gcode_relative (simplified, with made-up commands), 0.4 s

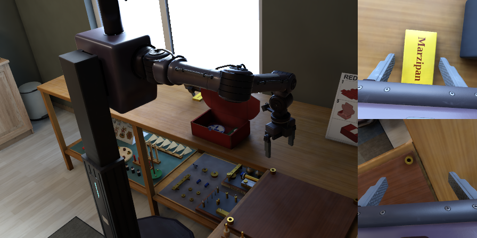R 412 -495 910, 0 0 -100, 99 -17 0, 110. L 701 264 799, 44 8 -89, 19 -98 0, 80. Base. Camera -544 -1140 1723, 53 69 -49, 75 -65 -12

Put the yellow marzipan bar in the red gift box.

T2 G91 G1 X-0.5 Y-1.6 Z0.9 A0.0 B-0.1 C0.1 S51.7
